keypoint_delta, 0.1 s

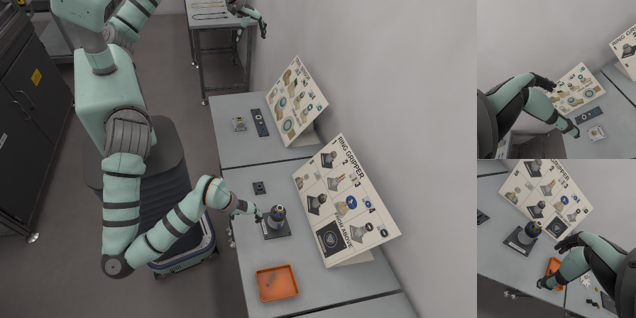R 36 741 353, 1 100 -1, 100 -1 -1, 66, tips 13 0 105, 18 78 105, 3 79 106. L 52 415 876, 0 100 0, -92 0 -39, 81, tips 13 10 103, 18 -89 104, 3 -90 105. Base. Camera 960, 2 78 63, 100 -2 0

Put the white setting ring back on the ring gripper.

R494499496500501498500501503t500500500i500500500m500500500 L500500500501500501501500501 B500500500
